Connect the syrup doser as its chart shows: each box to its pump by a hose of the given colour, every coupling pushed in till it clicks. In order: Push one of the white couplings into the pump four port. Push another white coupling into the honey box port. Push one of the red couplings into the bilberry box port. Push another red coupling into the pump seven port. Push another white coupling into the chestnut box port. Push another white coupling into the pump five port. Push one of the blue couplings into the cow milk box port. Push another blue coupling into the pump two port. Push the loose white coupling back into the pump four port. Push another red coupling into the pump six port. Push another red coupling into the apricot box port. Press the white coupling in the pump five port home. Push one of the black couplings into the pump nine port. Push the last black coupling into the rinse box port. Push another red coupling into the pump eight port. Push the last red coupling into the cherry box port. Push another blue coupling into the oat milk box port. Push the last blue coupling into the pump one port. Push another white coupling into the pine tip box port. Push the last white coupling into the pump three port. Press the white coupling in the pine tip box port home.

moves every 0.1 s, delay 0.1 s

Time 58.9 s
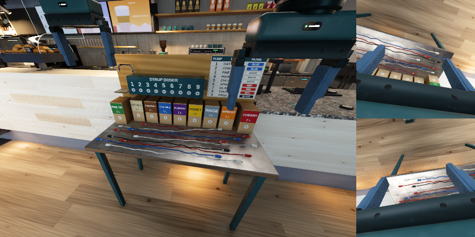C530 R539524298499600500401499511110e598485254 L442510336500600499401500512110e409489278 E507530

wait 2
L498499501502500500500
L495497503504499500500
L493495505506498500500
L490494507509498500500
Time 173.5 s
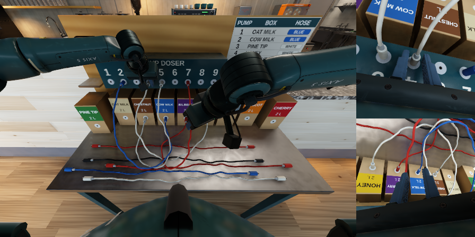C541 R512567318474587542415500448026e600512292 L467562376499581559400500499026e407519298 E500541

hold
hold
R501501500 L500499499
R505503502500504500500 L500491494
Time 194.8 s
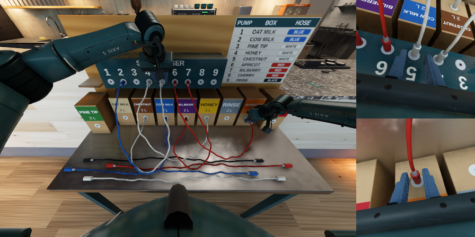C541 R597611372499585553400500499026e621536278 L482557374500584554400500500034e419526306 E500541

L500514504
L500512502
hold
L500502500
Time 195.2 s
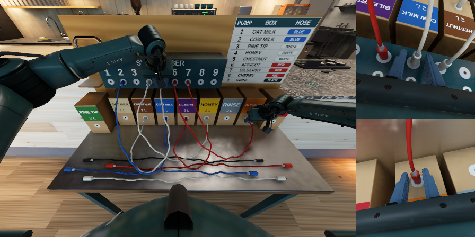C541 R597611372499585553400500499026e621536278 L482562376500583556400500500034e419528306 E500541

L500500499500501500466
L500500500
L500500500500500500500
hold
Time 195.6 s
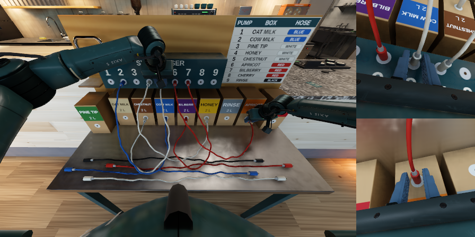C541 R597611372499585553400500499026e621536278 L482562375500583556400500500016e419528306 E500541

hold
hold
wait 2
L501499502498500500500
L501499503496499500500
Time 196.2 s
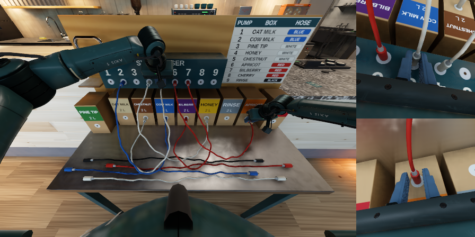C541 R597611372499585553400500499026e621536278 L482562376500584555400500500014e419528306 E500541

L501499507
L500500510
hold
L500500507501500500500
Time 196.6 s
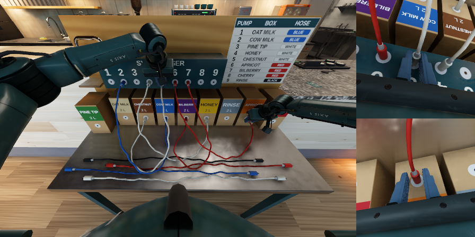C541 R597611372499585553400500499026e621536279 L482561377499586552400500499014e421528307 E500541

hold
hold
hold
L500500503
L500500500
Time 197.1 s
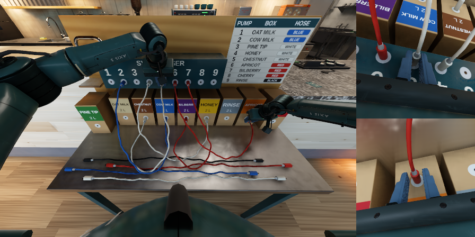C541 R597611372499585553400500499026e621536278 L482561376499586551400499499014e421528307 E500541

L500500499
hold
hold
L501500499500500500512
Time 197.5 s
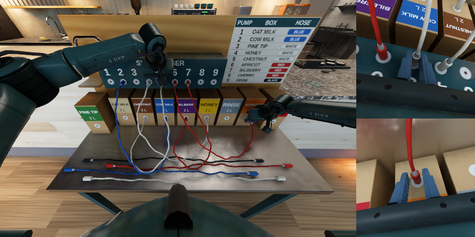C541 R597611372499585553400500499026e621536278 L482561376499585552400499499014e420528307 E500541

L501500500
hold
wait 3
L500499501
hold
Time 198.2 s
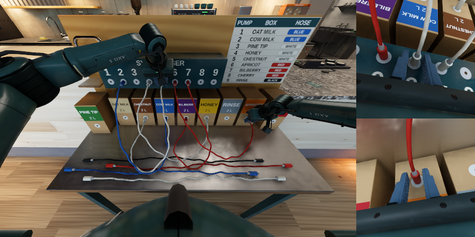C541 R597611372499585553400500499026e621536278 L482561376499585552400499499026e421528307 E500541

L500500500
hold
hold
R500490495 L499490495
R500479488500501499500 L499480488500499500500
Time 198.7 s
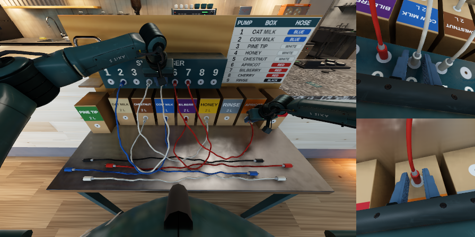C541 R597611371499585552400500499026e622535277 L482561376499585552400499499026e420527306 E500541

R497475478500504500500 L495479475500496500500
R495476469500507500500 L490486465500493499500
R493478460500510500500 L486492457500491499500
R491481455500513500500 L484498452499489500500
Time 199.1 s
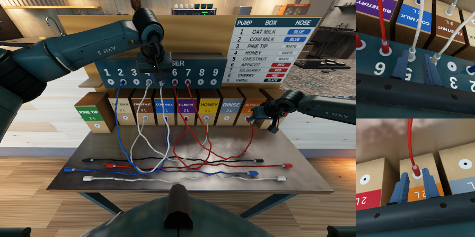C541 R596600360504585552400500507026e628533266 L479553364496585553400500492026e414523303 E500541

R489483454499515500500 L481501450499487500500
R488485456499517501500 L477504453500486500500e479492487
R487488462500518501500 L470508458499484500500e476488483
R487492470500518500500 L463511463499482499500e473486478
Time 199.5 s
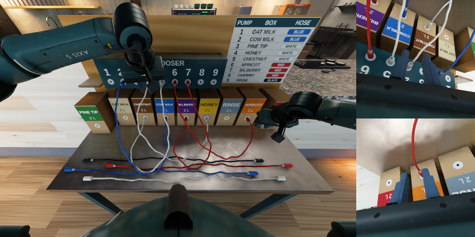C541 R591593340515585550405499530026e631534257 L470554343486585551404500473026e404520297 E500541

R487496479499518500500e494491513 L457516473499482499500e471494478
R487500485499519500500e491488521 L452519481499482500500e470506479
R487502489500519500500 L450521486499481500500e471512479
R486502490500518500500 L450522488499481500500
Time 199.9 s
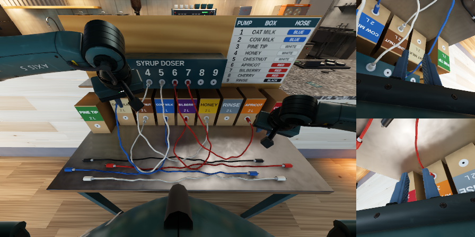C541 R585592332528586543417499555026e628530265 L450561332473585545415501448026e391521287 E500541

R486501490499518500500 L450521488499482500500
R487502490499518501500 L451521488499483500500
R487502491500518501500 L450522489499482500500
R486502491500518500500 L451521489499482500500
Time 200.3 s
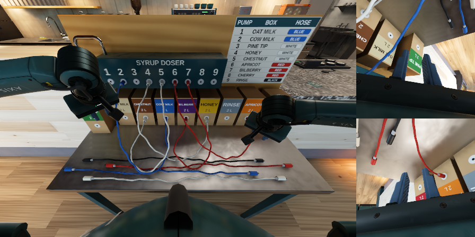C541 R580592327538586533435499576026e622527275 L429571327463586535432501427026e379528275 E500541

R486503490500518500500 L451521488500482500500
R486502490500518500500 L451520488500482500500
R486502489499518500500e483496520 L451520488500482500500
R486502490500518501500e482496518 L452520489500483500500
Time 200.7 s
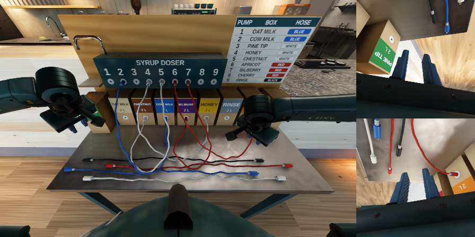C541 R573593323546586521458500591026e614526285 L407580322455586523455501411026e371535262 E500541

R486502490500518501500 L452521488499483500500
R486502489500518500500 L452521488499482500500
R486502490500517500500 L454520488500483500500
R487502491500516501500 L458518489500484500500
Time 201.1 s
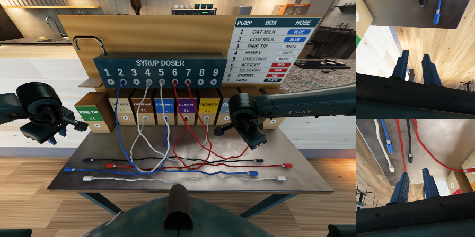C541 R567594318550586508485500599026e607526292 L386589317451587510481500402026e367539250 E500541

R490502492499512501500 L467514491500488500500
R493501495499508500500 L477509494500492501500
R496500498500505500500 L488504497500496501500
hold
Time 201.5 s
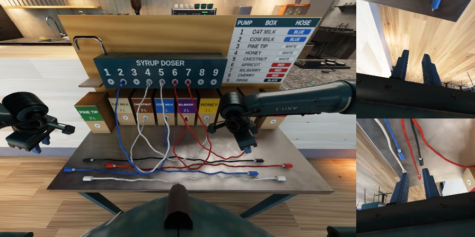C541 R563595315550587499502501600026e604527294 L373595313450587502497500400026e366541246 E500541

hold
L501500500
hold
B501496500
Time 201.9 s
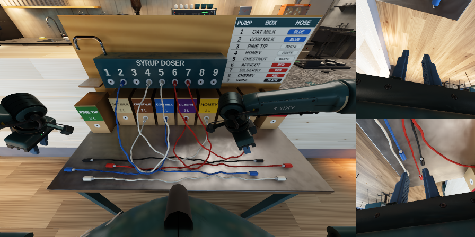C541 R563595315549587498502500600026e604527294 L373595313450587502497500400026e366541245 E500541

B502489500
B503481500
B503475500
B504471500
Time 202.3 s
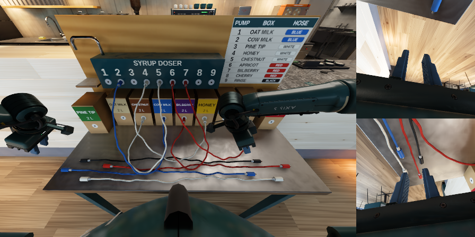C541 R563595315549587499502500600026e606527294 L373595313450587502497500400026e368541246 E500541

B505469500
B505469500
B504471500
B503475500
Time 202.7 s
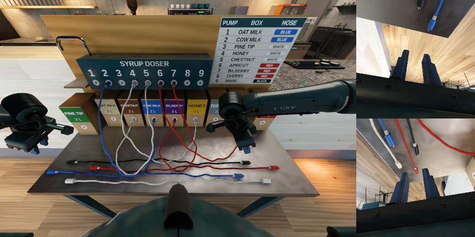C541 R563595315549587498502500600026e606527294 L373595313450587502497500400026e368541246 E500541

B503481500
B502488500
hold
hold
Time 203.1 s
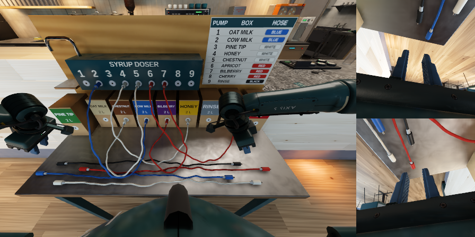C541 R563595315549587498502500600026e604527294 L373595313450587502497500400026e366541245 E500541

hold
hold
hold
R500512500 L500512500
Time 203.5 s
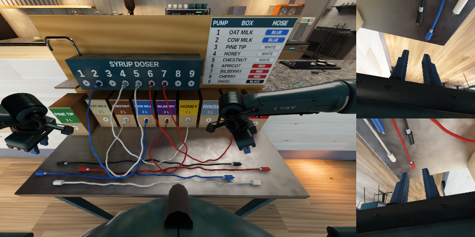C541 R563595315549587499502500600026e604527294 L373595313450587502497500400026e366541245 E500541

R501525499 L501525500
R502536499 L501537500
R502541499 L501542500
R501535500 L501536500
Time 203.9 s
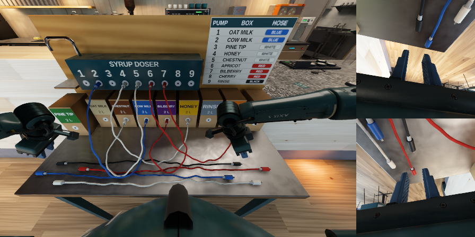C541 R564607315550587498503501600026e603534296 L373607313450587501497500400026e367542248 E500541

R501525500 L502525500
R500513499 L501513500
hold
L500500500
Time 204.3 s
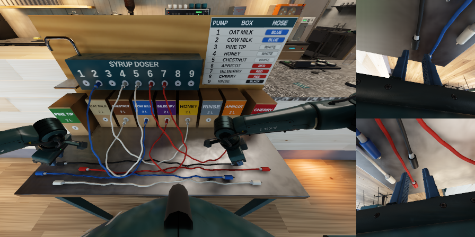C541 R564616315550587498503501600026e602538297 L374617313450587501497500400026e367544250 E500541

hold
R500501501 L500501500
R499508502501499500500 L500505501500497500500
R498514503501498499500 L501510502500495500500
R498515504 L501514503500495500500
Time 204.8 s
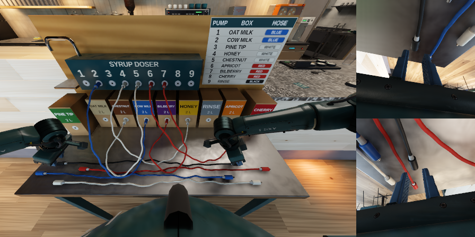C541 R564618315550587500502500600026e601540298 L374618314450587500500500400026e368544252 E500541

R499513504 L501516502500497500500
R500511503 L500515500
R500510501 L500512500
R500506500 L500507500
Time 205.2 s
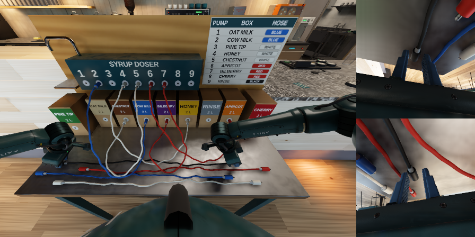C541 R563624317550586500501500600026e599543299 L374625314450587498504500400026e369546255 E500541

hold
hold
R500501500500500501474 L500501500500500499474
hold
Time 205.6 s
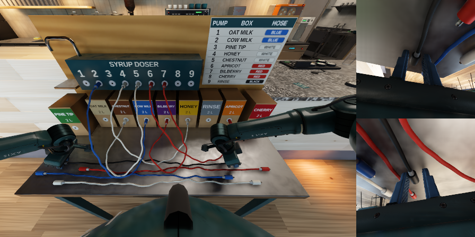C541 R563624317550586500501500600026e600543299 L374625314450587498504500400026e369546256 E500541

R500501501500500500500 L500501501500500500500
hold
hold
hold
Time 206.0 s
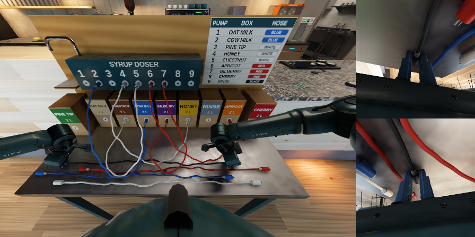C541 R563624317550587500501500600014e600543299 L374625314450587497505500400014e369546256 E500541

R495492499 L495491499
R490482497e495488503 L489481497e498497492
R485471492 L485470493e494491479
R483465486 L483464486
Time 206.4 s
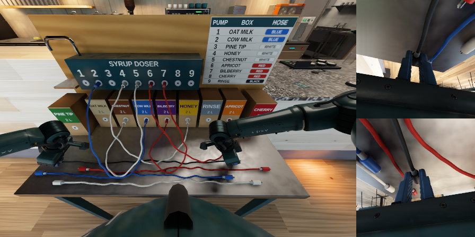C541 R559617315550587500501499600014e598538300 L370618312451587498504500400014e367544250 E500541

R486467475 L486465475
R492473464 L491471465
R497478458 L496476458
R499480457e499480498 L498479456
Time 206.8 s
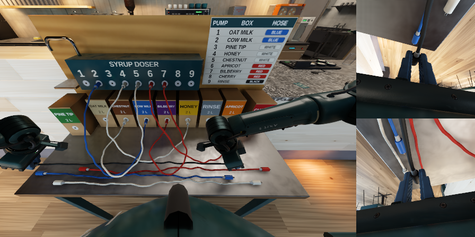C541 R555605301550587501500499600014e598533300 L367605299451587498504500400014e365542231 E500541

R500475461e498473497 L499480455
R500468469499500500500e497468494 L500478457
R499460482499498500500e498461490 L503469470499503500500e509506463
R497455494499496500500e498457485 L505461486499507500500e506507479
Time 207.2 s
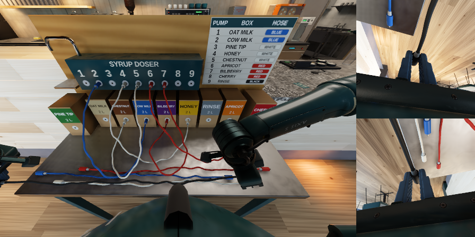C541 R555591288550587501499499600014e597519297 L367594282451587500502500400014e369544211 E500541

R495457500499492500500e497459483 L505459502499509500500e501500497
R493463503500489500500e497469486 L505462513499510500500e497493511
R494473504500490500500e497481490 L505470516500508500500e496492514
R496482504500493499500e497486493 L504480512500506500500e497493510
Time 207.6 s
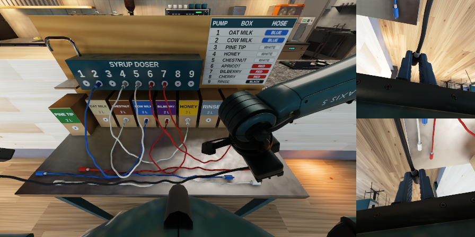C541 R552575288549587508485500599014e596505291 L369578285451587506488500401014e368542213 E500541

R498491502e498490495 L502490506
R499498501500499500500
hold
hold
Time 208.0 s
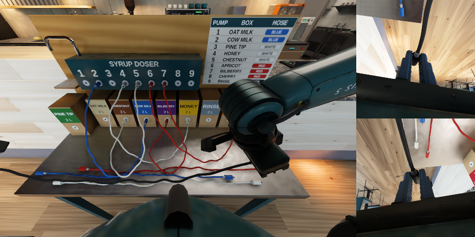C541 R552572289549587509482500598014e595502289 L370575286451587507485500401014e368541214 E500541

L500500500
hold
hold
hold
